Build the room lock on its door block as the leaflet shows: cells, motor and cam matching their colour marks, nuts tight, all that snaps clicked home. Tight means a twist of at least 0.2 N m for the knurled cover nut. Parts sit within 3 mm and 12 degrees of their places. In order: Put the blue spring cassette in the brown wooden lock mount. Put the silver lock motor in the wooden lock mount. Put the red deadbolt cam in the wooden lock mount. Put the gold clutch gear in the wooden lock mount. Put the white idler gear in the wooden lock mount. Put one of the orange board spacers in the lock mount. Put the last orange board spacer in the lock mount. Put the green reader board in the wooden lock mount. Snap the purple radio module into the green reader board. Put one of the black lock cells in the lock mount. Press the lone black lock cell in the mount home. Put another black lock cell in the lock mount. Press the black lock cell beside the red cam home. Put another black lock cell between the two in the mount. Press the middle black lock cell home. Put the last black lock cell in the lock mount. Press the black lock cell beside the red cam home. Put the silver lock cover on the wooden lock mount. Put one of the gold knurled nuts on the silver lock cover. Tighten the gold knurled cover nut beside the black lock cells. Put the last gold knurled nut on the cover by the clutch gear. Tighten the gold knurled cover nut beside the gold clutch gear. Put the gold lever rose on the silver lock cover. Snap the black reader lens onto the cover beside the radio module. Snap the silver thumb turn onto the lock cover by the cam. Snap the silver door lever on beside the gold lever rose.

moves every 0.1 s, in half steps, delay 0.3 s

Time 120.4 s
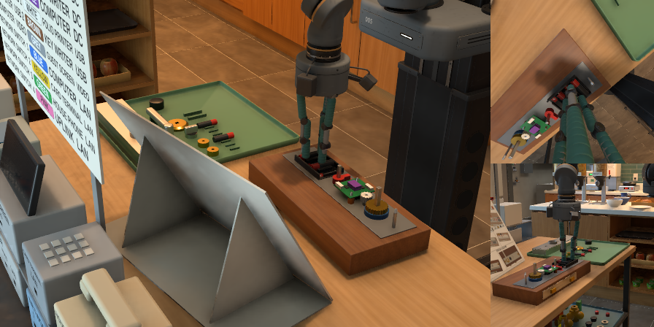C530 R539668562500600500455500589026e556543585

hold
R500484500500498500505
R498466503500500500500
R482456517500508500500
R464456536501516498500
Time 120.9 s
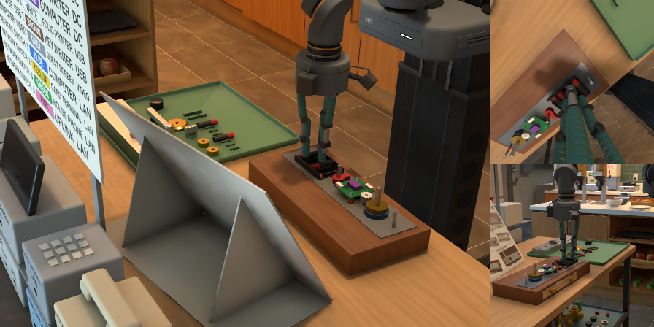C530 R539668562500600500455500589026e556542585

R445468555501528498500
R429480569500538500500
R424490573500546500500
R423496575500550500500
R422500577502552501500
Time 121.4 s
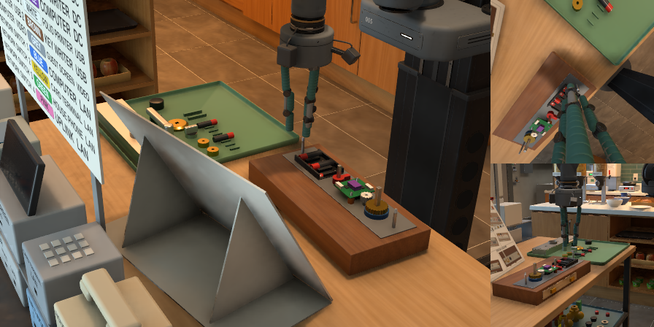C530 R530657571500600500470500595031e555536595

R423502575502550501500
R424510573500550500500
R424520573500550500500
R430540568502544501500
R441558558502538501500
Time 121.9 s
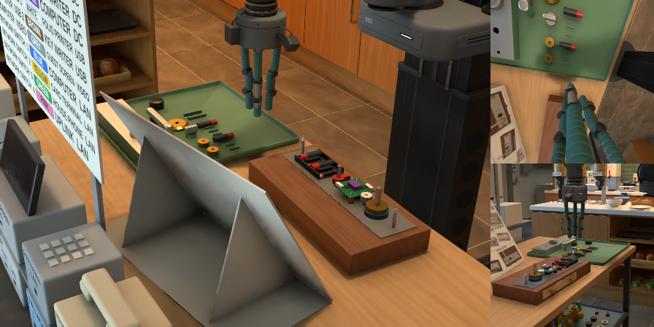C530 R508657591500600500517500599031e542536608

R460568539500524500500
R477568521499512502500
R489554510
R497536501
R501516498
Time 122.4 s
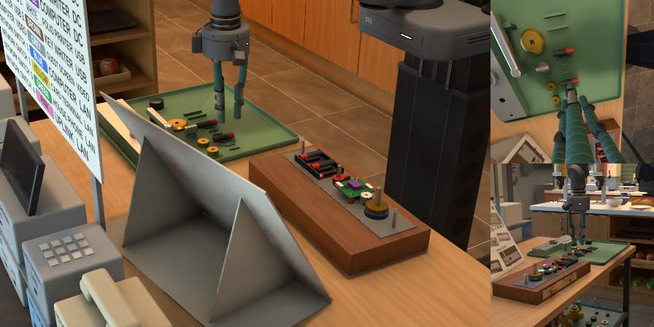C530 R493671606502600500549499587031e523545616

R501506498
hold
hold
hold
R501510498
R503520499
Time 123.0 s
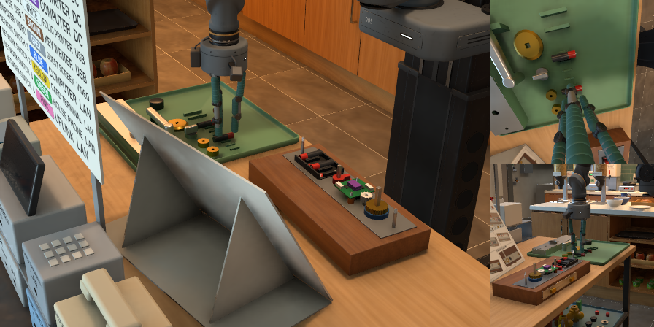C530 R492677607500600500550500587031e518551616

R500522500
R500520500
R500512500
hold
hold
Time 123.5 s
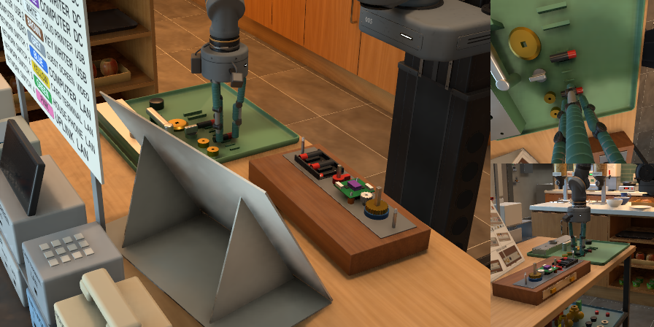C530 R492681607500600500550500587031e517554615

hold
hold
R500500500500500500481
hold
hold
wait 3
